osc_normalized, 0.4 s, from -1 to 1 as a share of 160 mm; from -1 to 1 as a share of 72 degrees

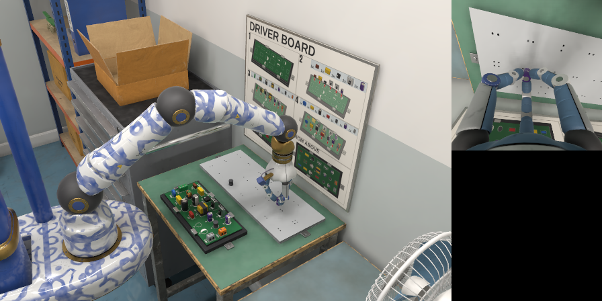R 622 -48 55, 1 1 -100, 15 99 1, 12, tips 0 -15 147, 12 7 146, -12 7 146. Base. Camera 92 -901 879, 32 77 -55, 92 -38 -1

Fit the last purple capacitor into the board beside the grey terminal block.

[-0.325, -0.006, 0.115, 0.001, 0.002, -0.484, 1.00, 0.000, 0.000, 0.000, 0.000, 0.000, 0.000, 0.000, 0.000, 0.000, 0.000, 0.000, 0.000]
